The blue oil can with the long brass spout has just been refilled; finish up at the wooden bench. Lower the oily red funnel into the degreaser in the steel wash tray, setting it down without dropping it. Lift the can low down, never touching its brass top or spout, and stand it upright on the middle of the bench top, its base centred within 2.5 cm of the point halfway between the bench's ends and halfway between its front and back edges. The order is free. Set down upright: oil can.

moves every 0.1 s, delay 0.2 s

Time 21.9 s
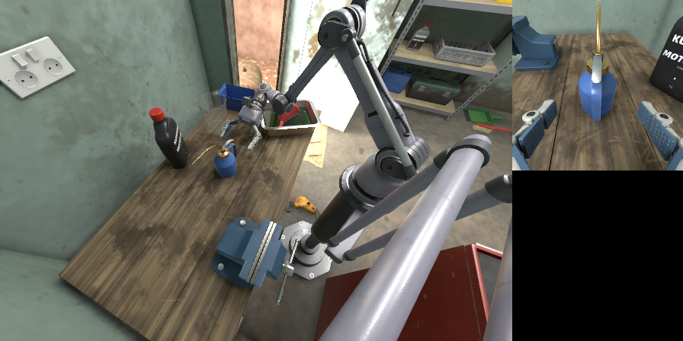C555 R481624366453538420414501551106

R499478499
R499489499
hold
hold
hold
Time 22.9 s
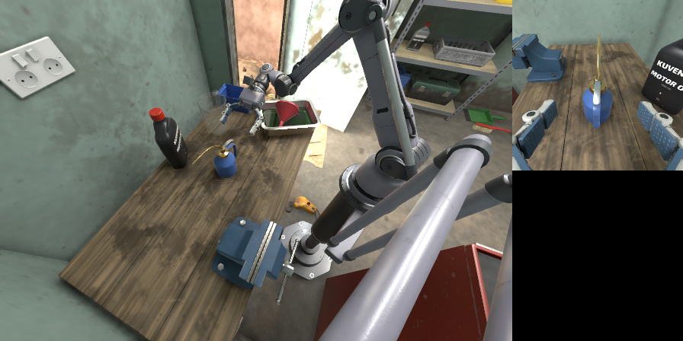C555 R483609368454538420414501550106

hold
hold
hold
hold
hold
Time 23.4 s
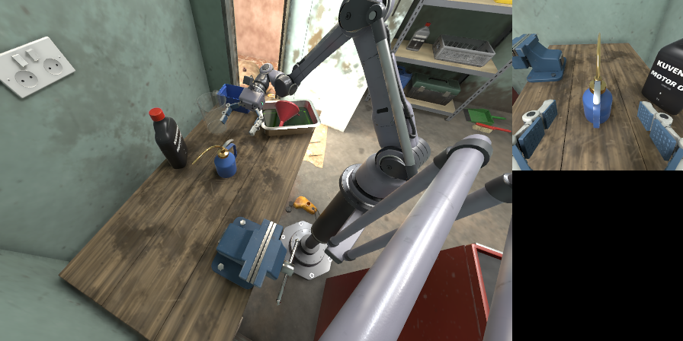C555 R483609368454538420414501550106

done
